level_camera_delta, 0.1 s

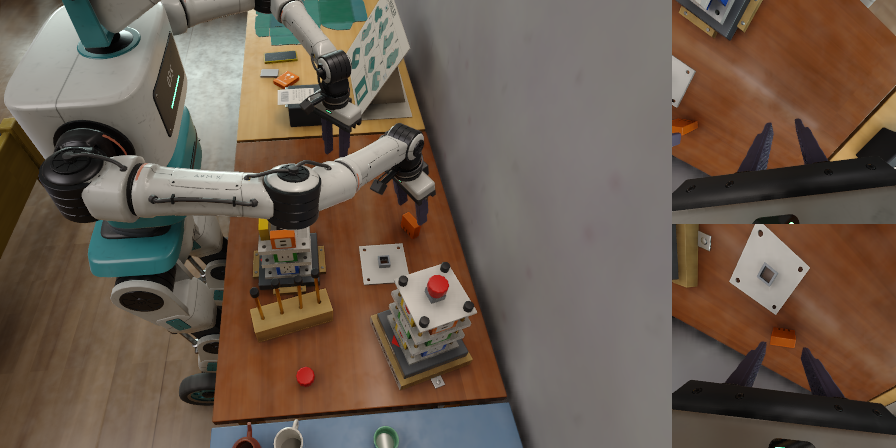R 180 843 693, 20 97 13, -54 0 84, 65. L -8 822 874, 0 100 0, -75 0 66, 41. Base. Camera 931, -1 79 61, 100 1 0

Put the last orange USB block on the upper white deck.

R507512502500499498500 L500500500 B500500500
